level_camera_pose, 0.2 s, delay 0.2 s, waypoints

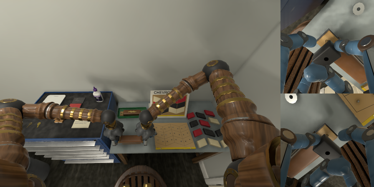R 34 774 278, 0 100 -1, 2 -1 -100, 47, tips 0 -32 178, 43 0 178, 0 35 180, 25 0 114. L -174 773 276, 1 100 -1, -3 1 100, 48, tips 0 32 178, 43 0 179, 0 -36 180, 26 0 113. Base. Camera 888, 0 73 68, 100 0 0
R509694320500600499502499400047t500500500i500500500m500500500r500500500 L456693319501600499497501600048t500500500i500500500m500500500r500500500 B500500500

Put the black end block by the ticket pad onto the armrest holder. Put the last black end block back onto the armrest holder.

R509694320500600500501500400032t500510496m500486494 L456694320501600499497501600034t500496499m500506498r501500501 B501500500
